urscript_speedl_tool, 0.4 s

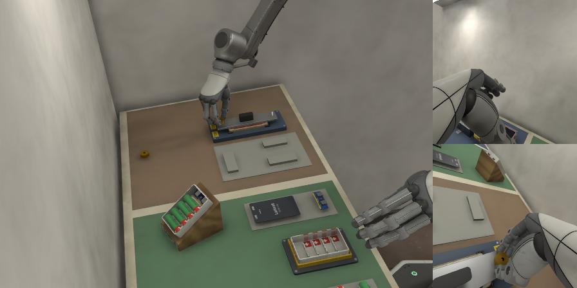R -80 891 1376, 2 100 0, -61 1 -79, 19, tips 15 29 134, 26 64 136, 7 65 134, -11 47 60. L 186 603 619, -80 59 13, 43 40 81, 104, tips 9 10 133, 25 -112 135, 7 -113 135, -11 -113 131. Base. Camera 944, -6 58 81, 99 10 0

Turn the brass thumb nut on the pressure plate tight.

speedl(in_tool([-0.002, -0.001, 0.000, -0.01, 0.01, 0.81]), a=5) # right
rq_move(201) # right
set_thumb([0.000, -0.031, 0.008]) # right
set_index([0.004, 0.023, 0.006]) # right
set_middle([0.000, 0.017, 0.005]) # right
set_ring([0.000, 0.000, 0.000]) # right
speedl(in_tool([0.000, 0.000, 0.000, 0.00, 0.00, 0.00]), a=5) # left
rq_move(0) # left
set_thumb([0.000, 0.000, 0.000]) # left
set_index([0.000, 0.000, 0.000]) # left
set_middle([0.000, 0.000, 0.000]) # left
set_ring([0.000, 0.000, 0.000]) # left
set_base([0.000, 0.000, 0.000])
